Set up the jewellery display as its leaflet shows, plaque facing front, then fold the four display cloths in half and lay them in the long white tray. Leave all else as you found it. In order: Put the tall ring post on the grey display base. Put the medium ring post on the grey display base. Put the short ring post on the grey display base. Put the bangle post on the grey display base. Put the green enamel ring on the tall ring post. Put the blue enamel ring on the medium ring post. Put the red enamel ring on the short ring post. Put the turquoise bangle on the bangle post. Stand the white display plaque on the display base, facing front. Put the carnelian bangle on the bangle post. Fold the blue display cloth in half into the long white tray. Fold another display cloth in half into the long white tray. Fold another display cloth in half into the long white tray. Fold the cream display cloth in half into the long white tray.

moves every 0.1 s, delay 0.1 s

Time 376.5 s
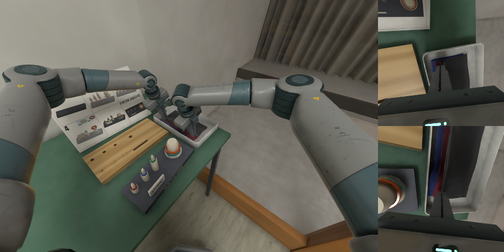C543 R506635377517597520563474573003e572552332 L465636410517596520563474573003e398547337 E507543

L499501497
hold
hold
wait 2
R501499499500500500518 L501499499500500500518
hold
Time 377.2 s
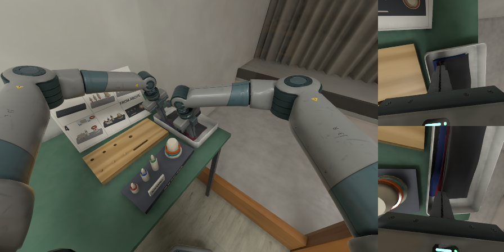C543 R505636376517597520563474574003e571552332 L465636409517596520563474573003e397548336 E507543

hold
hold
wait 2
R501495498 L500494498
R500490498 L500489498
R500484498 L500483498
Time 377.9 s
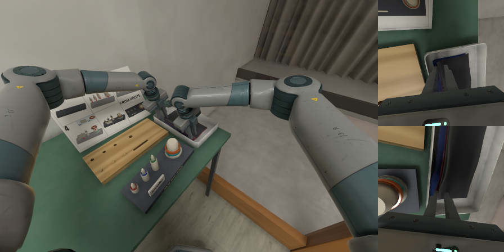C543 R505636376517597520563474574021e571552332 L465636409517596520563474573021e396547336 E507543

R500480498 L500480498e502489500
R500478498 L500478498
R500477498 L500477498
R501472499e499484499 L501472498
R504467501500500501504e503480498 L502466499499499501504
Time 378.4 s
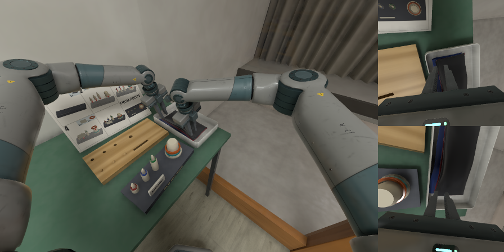C543 R505628376517597520563474574021e572548332 L464629409517596520563474573021e396543335 E507543

R508464504497496502500 L504464497497496502500
R512466505494492504507 L505465494495492504505
R516469508492488505500 L506469491492488505500
R518472509491487505505 L506471489491486506505
R519473509491486505500 L505472488491486506500
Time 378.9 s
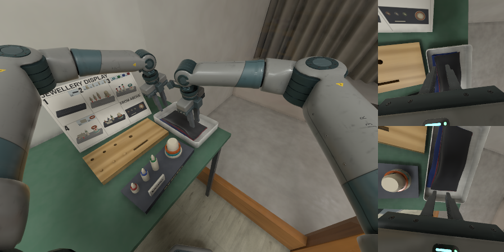C543 R509613378511598515556482581034e579540330 L466614407511598515556481581035e401533336 E507543

R518473509491486506504 L505473488491486506504
R518475508492486506500 L504474488491487505500
R516477507492488505500 L505476489492488505500
R513483505494491503500 L504482491494491504500
R509488503496494502500 L503487494496494503500
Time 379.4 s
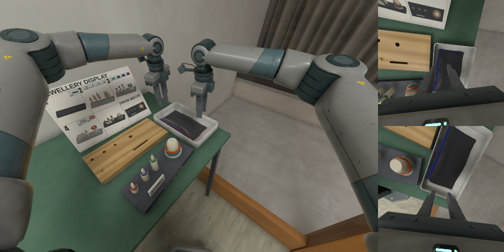C543 R515604382502600504541496591038e583538329 L467604403503600504541495591039e408528337 E507543

R504493501
R502496500 L500496497499498501500
L501498498
hold
hold
